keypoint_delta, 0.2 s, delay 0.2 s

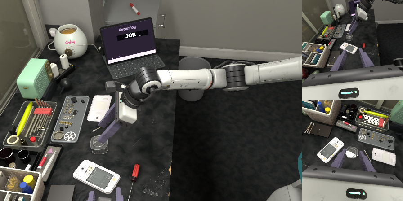R -156 733 590, -58 82 -5, -9 0 100, 54. L -109 650 326, -13 59 80, 99 0 16, 52. Camera 819, 0 71 71, 100 0 0

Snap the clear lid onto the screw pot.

R546458499502500500501500500
